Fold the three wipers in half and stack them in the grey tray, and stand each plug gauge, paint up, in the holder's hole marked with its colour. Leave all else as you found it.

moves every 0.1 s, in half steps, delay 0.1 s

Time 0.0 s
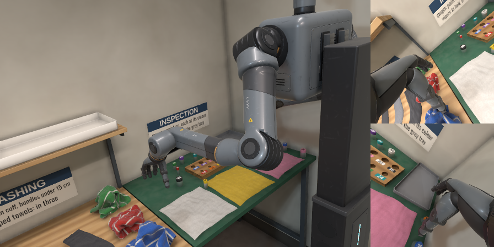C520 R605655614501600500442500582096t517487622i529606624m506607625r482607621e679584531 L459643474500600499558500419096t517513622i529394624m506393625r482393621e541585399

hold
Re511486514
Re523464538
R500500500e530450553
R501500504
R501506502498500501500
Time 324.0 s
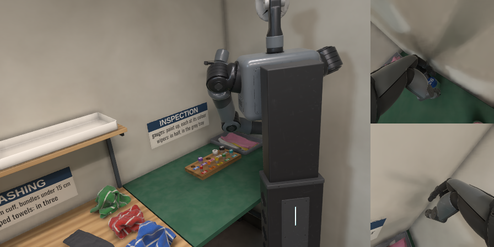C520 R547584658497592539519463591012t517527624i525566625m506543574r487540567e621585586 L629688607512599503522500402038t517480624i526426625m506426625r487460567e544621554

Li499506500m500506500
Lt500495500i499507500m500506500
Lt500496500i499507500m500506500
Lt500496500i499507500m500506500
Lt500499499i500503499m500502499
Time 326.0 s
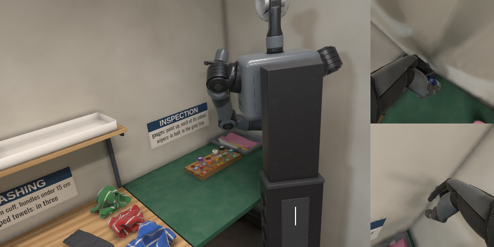C520 R547584658497592539519463591012t517527624i525566625m506543574r487540567e621585586 L628678607512599503522500402017t517471623i525438625m506436625r487459557e540619559

L422472483
L410492480e414514472
L406498481
L407500480
L407500480
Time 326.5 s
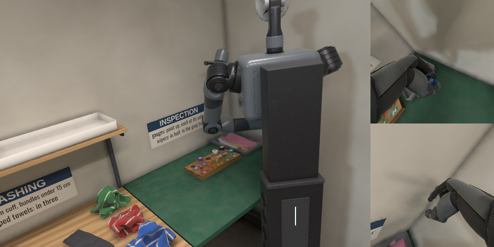C520 R546584658497592539518463591012t517527624i525566625m506543574r487540567e621585586 L607670603512599503522500402017t517471623i525438625m506436625r486457556e519621554

L409500479e413482471
L407500480e413476471
L407500480e415470467
L408500482e417466463
L408498482e420458460
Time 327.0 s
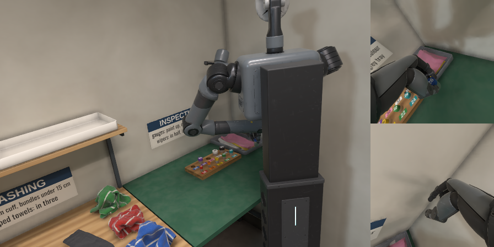C520 R547584658497592539518463591012t517527624i525566625m506543574r487540567e621585586 L582670597512599503521500402017t517471623i525438625m506436625r486457556e495616545

L408498482e423450458
L407498480e427444457
L406500478e429436456
L407500480e436430458
L408498482
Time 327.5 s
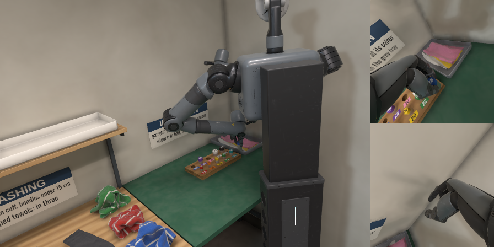C520 R547584658497592539518463591012t517527624i525566625m506543574r487540567e621585586 L557670592512599503521500402017t517471623i525438625m506436625r486457556e474602534

L408500482497500500500
L407500480
L407500480
L410498480e474412475
L408498482
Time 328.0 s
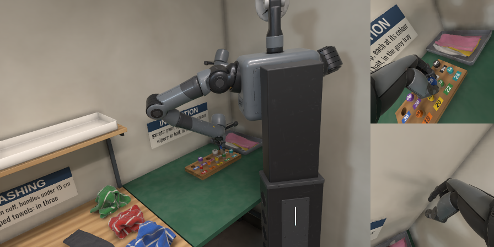C520 R547584658497592539518463591012t517527624i525566625m506543574r487540567e621585586 L531670587512599502521499402017t517471623i525438625m506436625r486457556e461580523

L407500480500498500500
L407500480
L406498481
L410500480
L410506480
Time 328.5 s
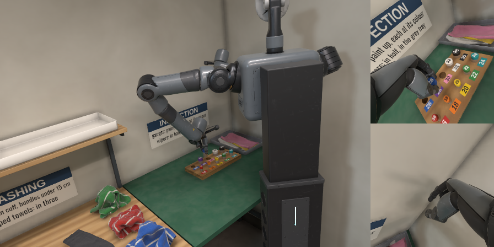C520 R547584658497592539518463591012t517527624i525566625m506543574r487540567e621585586 L506670582512599502522500402017t517471623i525438625m506436625r486457556e458558517

L428520484
L456540491
L479546496
L489534498
L494518499501500502500
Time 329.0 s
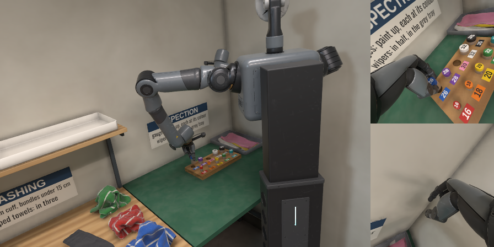C520 R546584658497592539518463591012t517527624i525566625m506543574r487540567e621585586 L491677578513599502522499402017t517471623i525438625m506436625r486457556e458557515

L499508498
hold
L500500500
hold
hold
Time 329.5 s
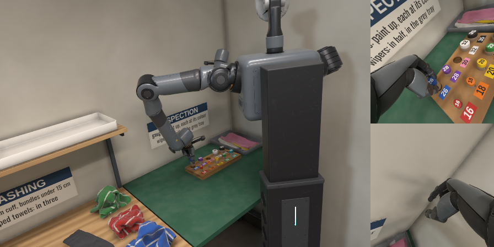C520 R547584658497592539519463591012t517527624i525566625m506543574r487540567e621585586 L490680578512599502522500402017t517471623i525438625m506436625r486457556e458559515

hold
L503500500
L503502500500500503500
L501504502499500506500
L501504502500500503500
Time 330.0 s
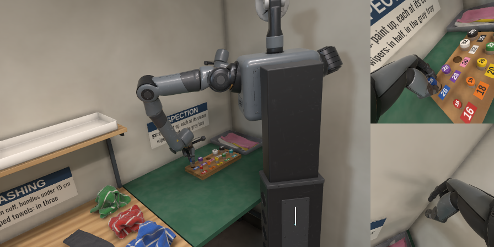C520 R547584658497592539519463591012t517527624i525566625m506543574r487540567e621585586 L490681578511599502522500402017t517471623i525438625m506436625r486457556e458560515

L501504502
L500504500
hold
L502502499e500502507
L502504499
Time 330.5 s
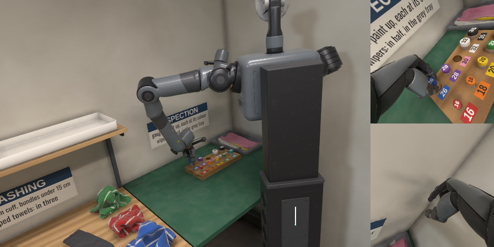C520 R546584658497592539518463591012t517527624i525566625m506543574r487540567e621585586 L490682578510599502522500402017t517471623i525438625m506436625r486457556e458562515

L500504500
L500506500
L500508500t503479493
L500508500
L500506500
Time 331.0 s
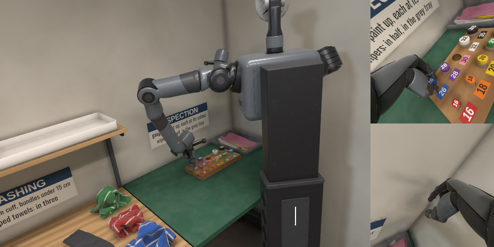C520 R547584658497592539518463591012t517527624i525566625m506543574r487540567e621585586 L490684578510599502522500402017t517471623i525438625m506436625r486457556e458563516

L502506499
L500504500
L500504500
L500502500
L500502500
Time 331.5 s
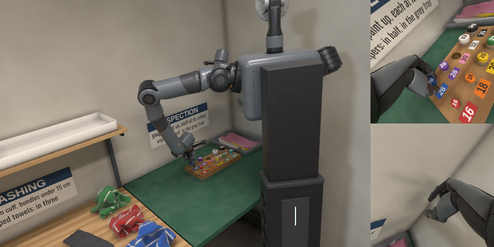C520 R547584658497592539518463591012t517527624i525566625m506543574r487540567e621585586 L490686578510599502522500402017t517471623i525438625m506436625r486457556e458565515

hold
hold
hold
L500500500
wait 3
Lt501487497i500507498m500506498
Lt500498500i500501500m500501500
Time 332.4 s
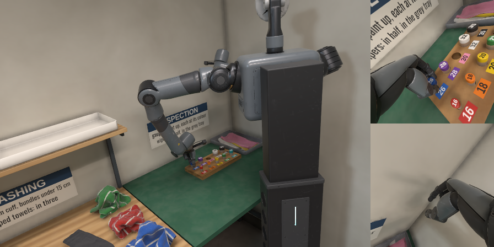C520 R547584658497592539519463591012t517527624i525566625m506543574r487540567e621585586 L490686578510599502522500402017t517471623i525438625m506436625r486457556e458565515

Lt500501500i500499500m500499500
Lt500501500i500498500m500498500
Lt500501500i500498500m500498500
Lt500502500i500497500m500498500
Lt500507500i501491500m500493500r500501503
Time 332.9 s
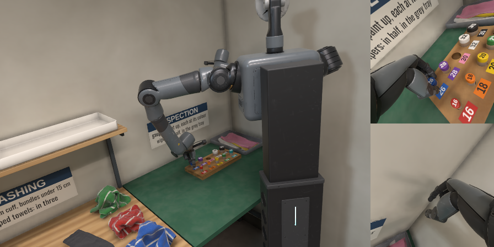C520 R547584658497592539519463591012t517527624i525566625m506543574r487540567e621585586 L490686578510599502522500402022t517474624i525436625m506434625r486457556e458565515

Lt500507500r500502506
Lt500504500r500502507
Lr500502506
Lr500501505
hold
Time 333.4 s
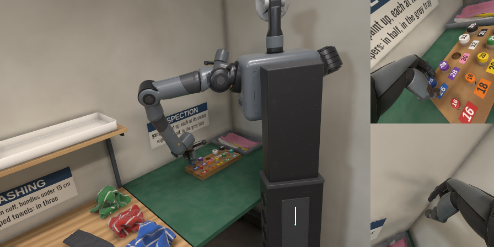C520 R547584658497592539519463591012t517527624i525566625m506543574r487540567e621585586 L490686578510599502522500402036t517480624i526427625m506427625r487459563e458565515

L500496500
L500488500
L504478499
L514464499
L533458500
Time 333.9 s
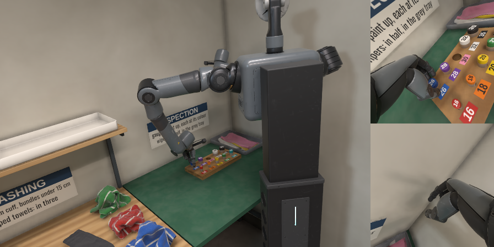C520 R546584658497592539518463591012t517527624i525566625m506543574r487540567e621585586 L490683578510599502522500402036t517480624i526427625m506427625r487460566e458563515

L561470501
L568486501
L543496500e500514510
Le500500517
L504500502t500501500i500499500m500499500
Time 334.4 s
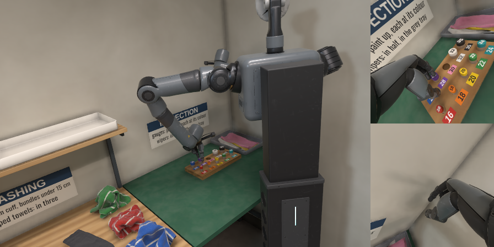C520 R547584658497592539519463591012t517527624i525566625m506543574r487540567e621585586 L502677578510599502522500402036t517480624i526427625m506427625r487460566e458562517

L533500500500502500500t500504500i500496500m500496500
L573500500
L596498500500502500500
L598498501500504500500
L594498502500504500500e514568519
